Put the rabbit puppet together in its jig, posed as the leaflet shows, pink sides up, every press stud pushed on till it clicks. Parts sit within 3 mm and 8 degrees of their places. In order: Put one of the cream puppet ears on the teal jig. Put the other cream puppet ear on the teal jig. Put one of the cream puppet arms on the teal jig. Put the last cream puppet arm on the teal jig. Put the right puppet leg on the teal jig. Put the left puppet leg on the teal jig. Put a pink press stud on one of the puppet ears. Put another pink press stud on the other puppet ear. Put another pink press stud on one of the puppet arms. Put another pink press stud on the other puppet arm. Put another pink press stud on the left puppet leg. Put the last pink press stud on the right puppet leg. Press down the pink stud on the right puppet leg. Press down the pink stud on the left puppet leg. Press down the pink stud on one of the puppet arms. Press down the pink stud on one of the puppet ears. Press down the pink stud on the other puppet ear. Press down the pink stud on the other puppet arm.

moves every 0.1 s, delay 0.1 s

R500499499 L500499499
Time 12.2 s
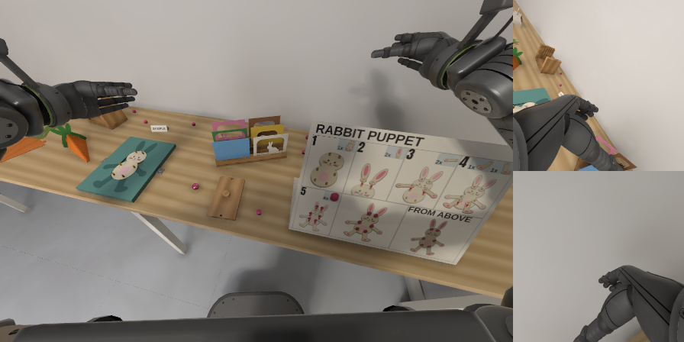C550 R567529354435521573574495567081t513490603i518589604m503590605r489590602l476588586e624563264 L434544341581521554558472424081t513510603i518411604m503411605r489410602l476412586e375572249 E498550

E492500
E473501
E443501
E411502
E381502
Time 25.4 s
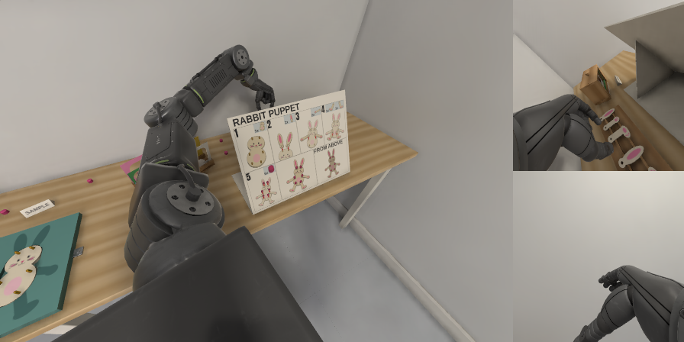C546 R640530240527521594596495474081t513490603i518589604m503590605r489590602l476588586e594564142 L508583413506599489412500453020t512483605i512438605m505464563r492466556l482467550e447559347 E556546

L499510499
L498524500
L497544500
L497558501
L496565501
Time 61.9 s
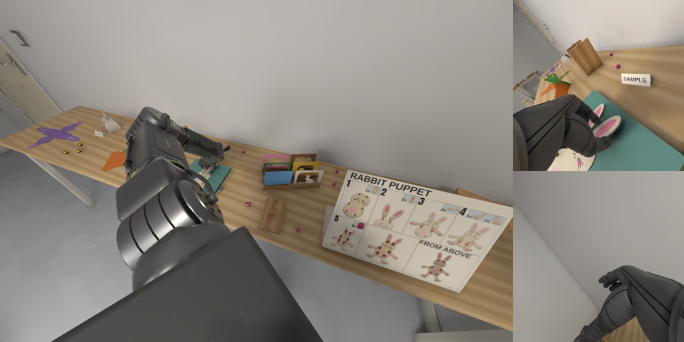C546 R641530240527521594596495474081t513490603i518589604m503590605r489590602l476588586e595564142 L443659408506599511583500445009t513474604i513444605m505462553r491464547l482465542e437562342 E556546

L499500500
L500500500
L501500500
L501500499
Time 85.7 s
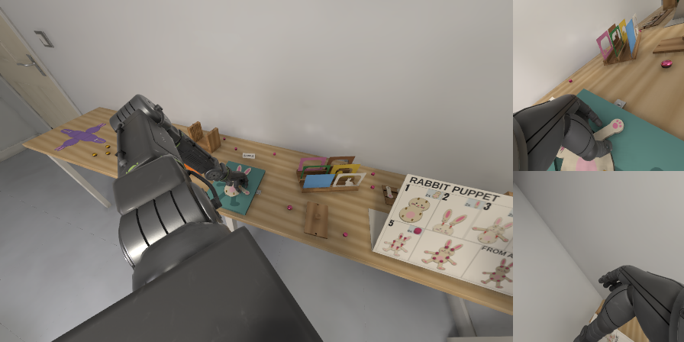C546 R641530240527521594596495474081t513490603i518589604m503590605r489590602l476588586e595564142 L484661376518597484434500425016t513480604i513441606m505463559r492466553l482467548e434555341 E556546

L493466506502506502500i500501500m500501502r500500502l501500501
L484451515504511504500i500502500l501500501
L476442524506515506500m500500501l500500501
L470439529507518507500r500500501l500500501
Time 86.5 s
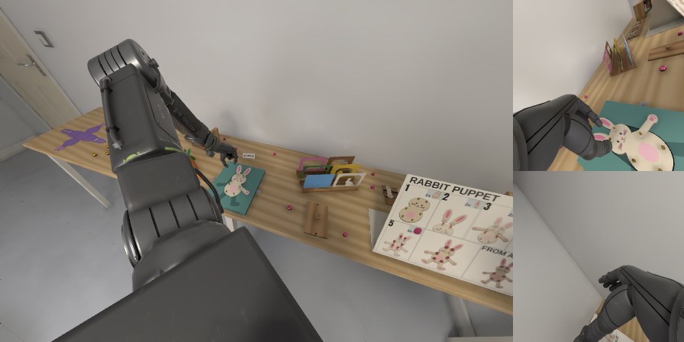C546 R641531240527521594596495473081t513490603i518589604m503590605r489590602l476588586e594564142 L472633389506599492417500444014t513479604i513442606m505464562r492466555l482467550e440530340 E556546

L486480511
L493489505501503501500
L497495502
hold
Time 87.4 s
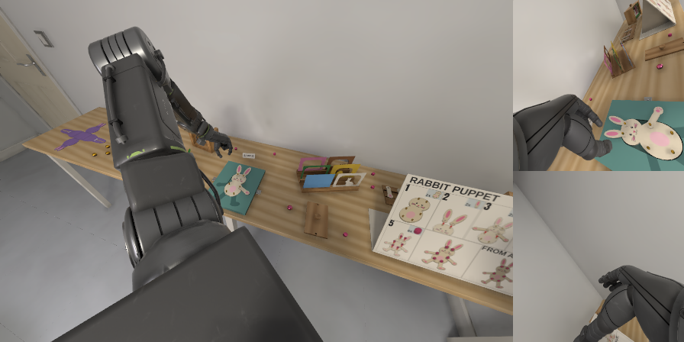C546 R640530240527521594596495474081t513490603i518589604m503590605r489590602l476588586e595564142 L466625394503600495412500452014t513479604i513442606m505464562r492466555l482467550e444525340 E556546

B515501472
B521501461
B526501450
B530502441
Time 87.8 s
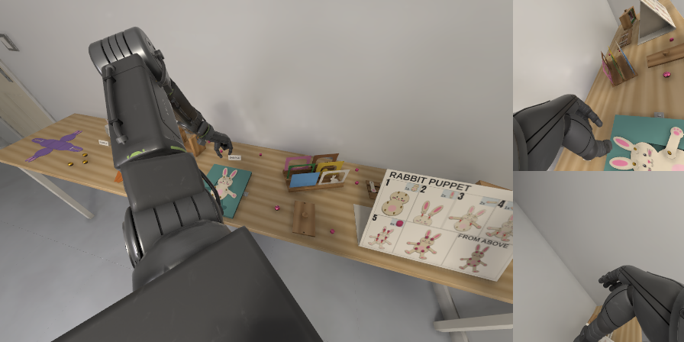C546 R641530240527521594596494473081t513490603i518589604m503590605r489590602l476588586e596564144 L466625394503600495412500452014t513479604i513442606m505464562r492466555l482467550e441525338 E556546

B534502434
B538501428
B540501423
L501499498 B541501420
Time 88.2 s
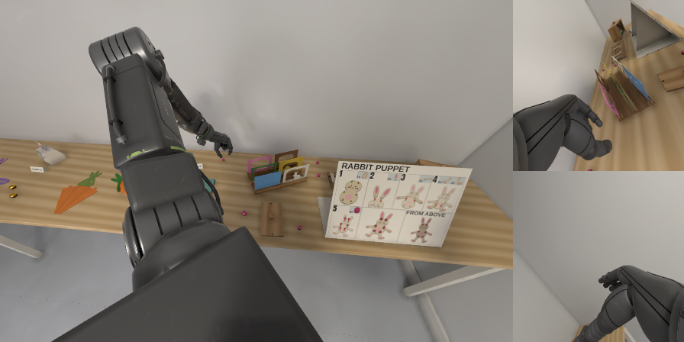C546 R641530240527521594596494474081t513490603i518589604m503590605r489590602l476588586e596564144 L466625394503600495412500452014t513479604i513442606m505464562r492466555l482467550e439525337 E556546

B542501419
B542501420
B540501423
B537501428
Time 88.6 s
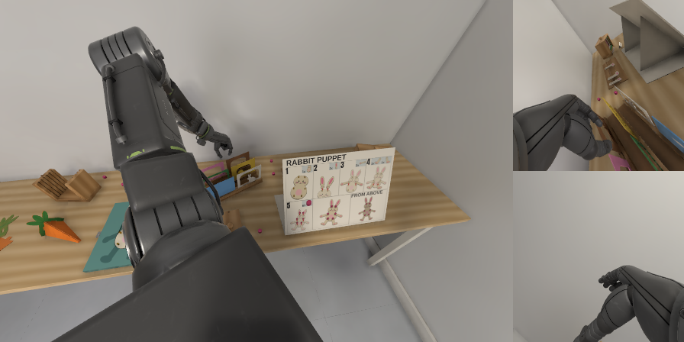C546 R641530240527521594596495474081t513490603i518589604m503590605r489590602l476588586e595564144 L466625394503600495412500452014t513479604i513442606m505464562r492466555l482467550e439525337 E556546

B535501434
B531501441
B526501449
B520501460
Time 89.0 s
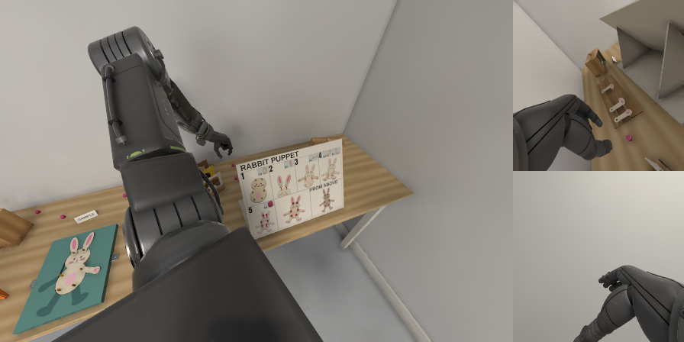C546 R640530240527521594596495474081t513490603i518589604m503590605r489590602l476588586e594564143 L466625394502600495412500452014t513479604i513442606m505464562r492466555l482467550e440525338 E556546

B515501471
B509501483
hold
hold
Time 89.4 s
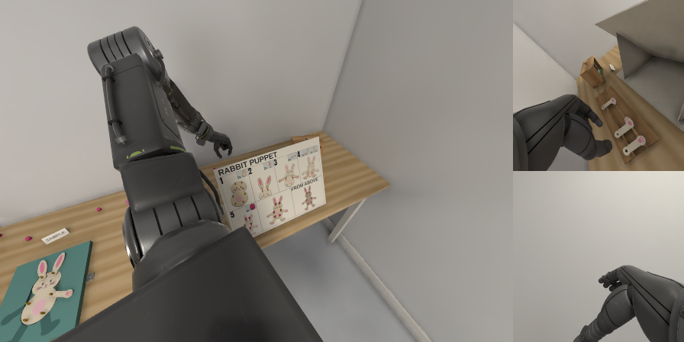C546 R640530240527521594596495474081t513490603i518589604m503590605r489590602l476588586e594564142 L466625394502600495412500452014t513479604i513442606m505464562r492466555l482467550e443525339 E556546

hold
hold
hold
hold
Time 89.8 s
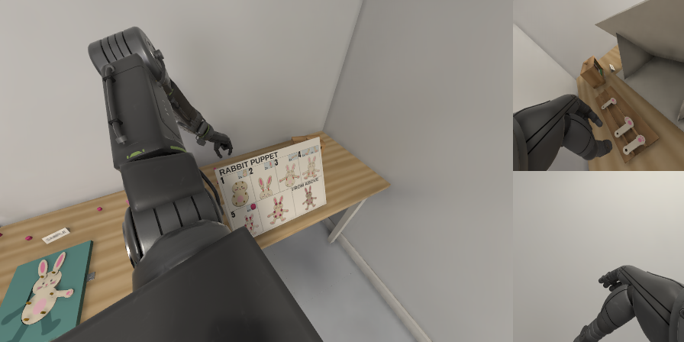C546 R641530240527521594596495474081t513490603i518589604m503590605r489590602l476588586e595564142 L466625394503600495412500452014t513479604i513442606m505464562r492466555l482467550e444525340 E556546

hold
hold
L500510499
L502524499
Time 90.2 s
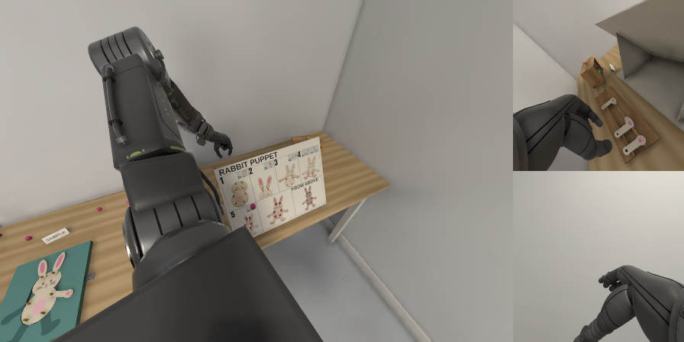C546 R640530240527521594596495474081t513490603i518589604m503590605r489590602l476588586e594564142 L466625394503600495412500452014t513479604i513442606m505464562r492466555l482467550e444525340 E556546

L504544499500501500500
L505558500
L506564500501502500500
L505562499
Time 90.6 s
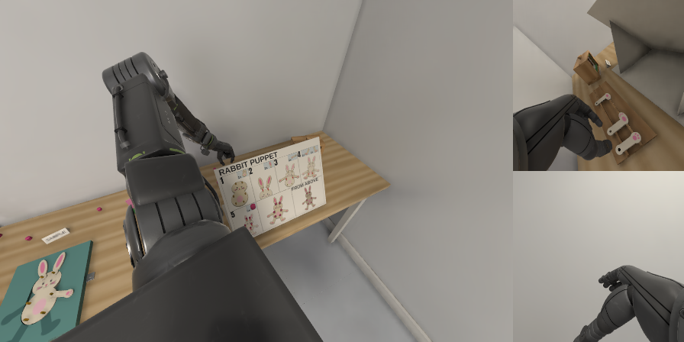C546 R641530240527521594596495474081t513490603i518589604m503590605r489590602l476588586e594564142 L468639394503600494412500453014t513479604i513442606m505464562r492466555l482467550e441535342 E556546

L504548499
L502533499
L501518500
L500509499
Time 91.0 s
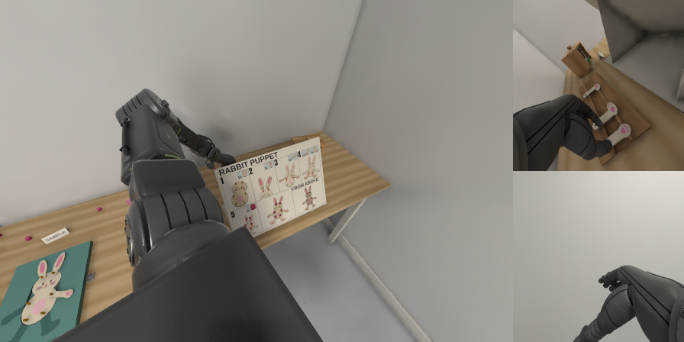C546 R640530240527521594596495474081t513490603i518589604m503590605r489590602l476588586e595564142 L469654394502600495411500454014t513479604i513442606m505464562r492466555l482467550e437552343 E556546

hold
hold
hold
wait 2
L500507499
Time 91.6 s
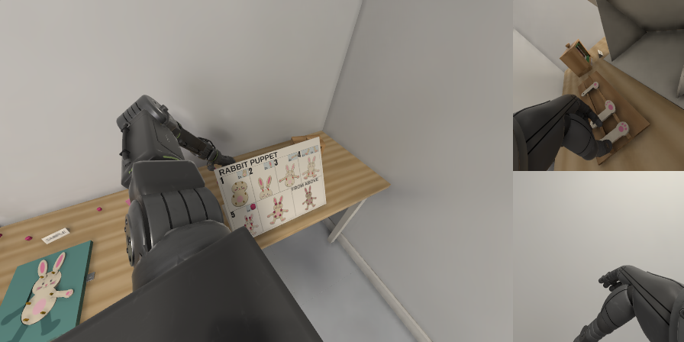C546 R640530240527521594596495474081t513490603i518589604m503590605r489590602l476588586e595564142 L469656394502600495411500454014t513479604i513442606m505464562r492466555l482467550e436556342 E556546

L500515499
L500519498
L499518498
L500512499
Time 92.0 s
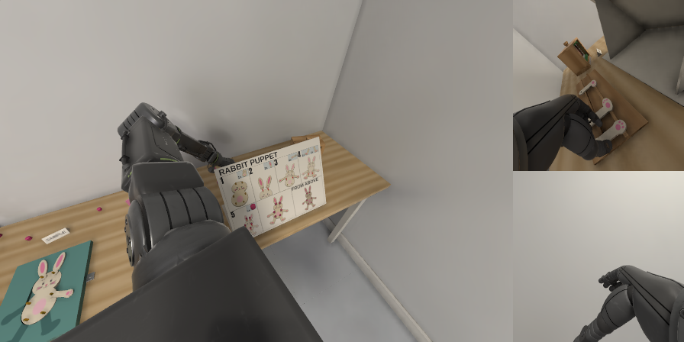C546 R640530240527521594596495474081t513490603i518589604m503590605r489590602l476588586e595564142 L469660394502600495411500454014t513479604i513442606m505464562r492466555l482467550e434561341 E556546

L500506499
hold
Lt500497500i500504500
Lt500495500i500506500
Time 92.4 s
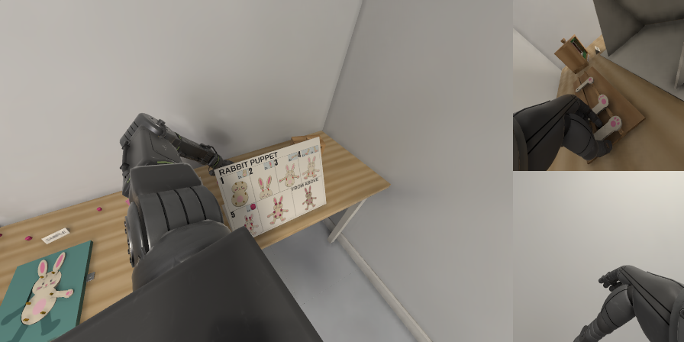C546 R641530240527521594596495474081t513490603i518589604m503590605r489590602l476588586e595564142 L469663394502600495411500454014t513479604i513442606m505464562r492466555l482467550e434565339 E556546

Lt500495500i500506500
Lt500496500i500507500
Lt500496500i501507500
Lt500497499i501505498
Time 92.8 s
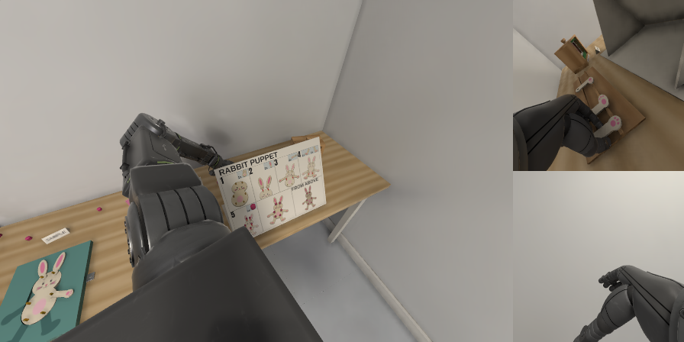C546 R640530240527521594596495474081t513490603i518589604m503590605r489590602l476588586e595564142 L469663394503600495411500454007t513475605i513448606m505464562r492466555l482467550e434565339 E556546

Lt501491497i502510496m500500499r500500499l500500499
Lt501484495i502514494m500500497r500500497l500500498
Lt502482494i503515494l501500498
Lt501490496i502509496m500500497l501500498
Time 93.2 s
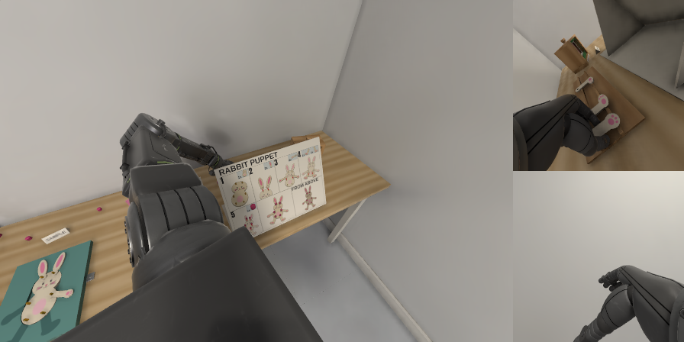C546 R641530240527521594596495474081t513490603i518589604m503590605r489590602l476588586e595564142 L469663394502600495411500454001t513472604i514453604m505464562r492466555l482467550e434565339 E556546

Lt501492497i501508497m500500497r500500498l501500498
Lr500500498
Lt500506503i498494503m500500504r500500503l500500503
Lt500501503i499498503
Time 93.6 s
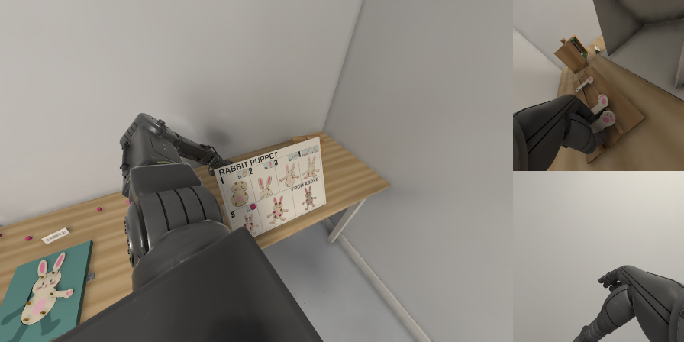C546 R640530240527521594596495474081t513490603i518589604m503590605r489590602l476588586e595564142 L469663394502600495411500454000t513465602i515459603m505463558r492466552l483467547e434565339 E556546

Lt500500502
Lt500496501i500503500
Lt501495498i501505498
Lt500498499i500503499
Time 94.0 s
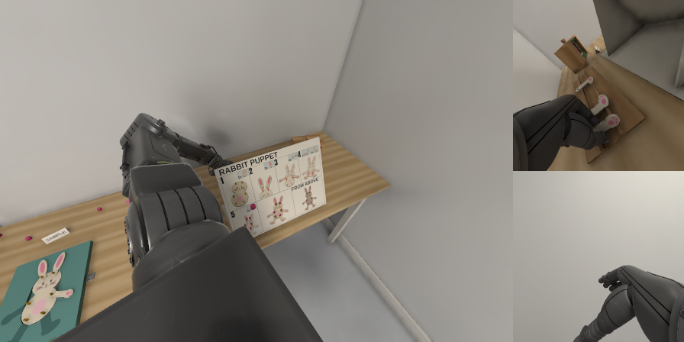C546 R640530240527521594596495474081t513490603i518589604m503590605r489590602l476588586e595564142 L469663394502600495411500454000t512467605i514455606m505464562r492466555l482467550e434565339 E556546

Lt500501499i500499500
Lt500502500i500498500
Lt500503500i500497500
Lt500503500i499497500
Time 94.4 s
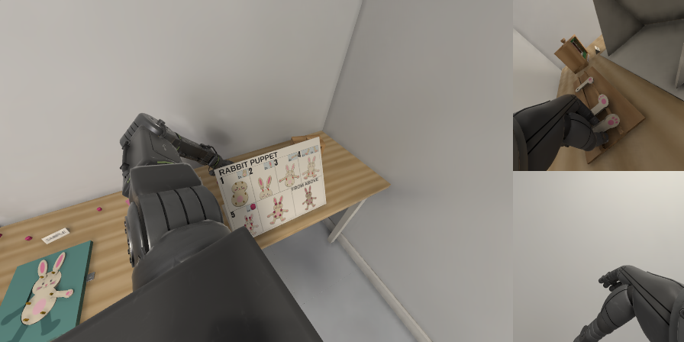C546 R641530240527521594596495474081t513490603i518589604m503590605r489590602l476588586e595564142 L469663394502600495411500454000t512468605i514455606m505464562r492466555l482467550e434565339 E556546

Lt500506500i499492500
Lt500510500i499489500
hold
hold
